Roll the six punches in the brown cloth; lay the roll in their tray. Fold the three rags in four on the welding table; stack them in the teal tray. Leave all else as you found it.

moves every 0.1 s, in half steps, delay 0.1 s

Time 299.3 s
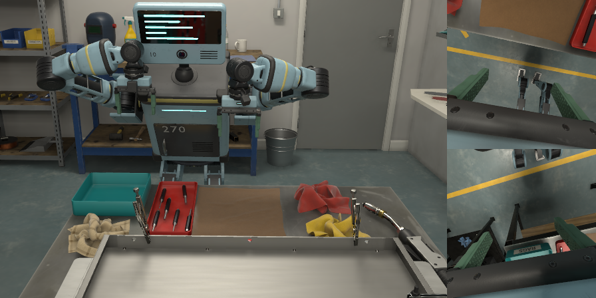C521 R424616638500600500600500497110e351583645 L514625606499600500400499503110e581588640

hold
R500496500e503506492 L500496500e500506496
R501486502e509516478 L500486500e498514488
R501474502e514516470 L500474500e496512484
R500462500e515506472 L500462500e494502485
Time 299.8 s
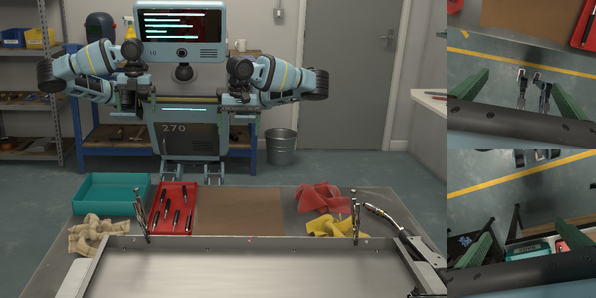C521 R424614639500600500600500497110e352584643 L513622606499600500400499503110e581589639

R501452502e519496476 L500450500e493492486
R501446502e520490478 L500446500497500499500e489488488
R500452500e517484485 L500452500e490484489
R500456500498500501500e511474494 L500454500500500500500e492476493
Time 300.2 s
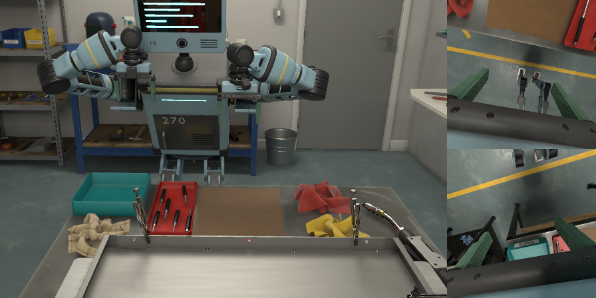C521 R424603639500600500600500496110e356584638 L514612606499600499400499504110e579588636

R500460500e504468500 L500460500e494474497
R500456500e503460505 L499456503e493474495
R500454500e499456507 L498454501e492472497
R501458502e500456509 L500456500e493468499
